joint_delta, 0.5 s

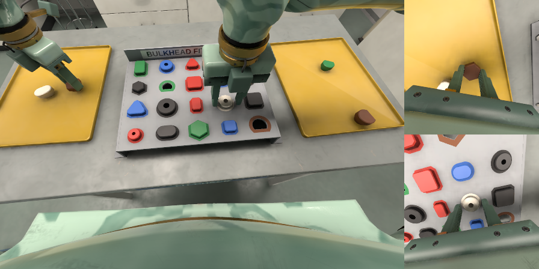R joints 113 27 -88 122 -117 109 57, 406 -66 65, 0 2 -100, 6 -100 -2, 44. L joints 113 64 -98 107 128 -107 46, 504 335 28, -1 0 -100, -52 -85 0, 31. Torso joints 199. Base. Head -2 66. Camera 190 -2 358, 41 -2 -91, -4 -100 0

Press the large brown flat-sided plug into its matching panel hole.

R544600516548541530421500 L594435497492613428635490 B500500500
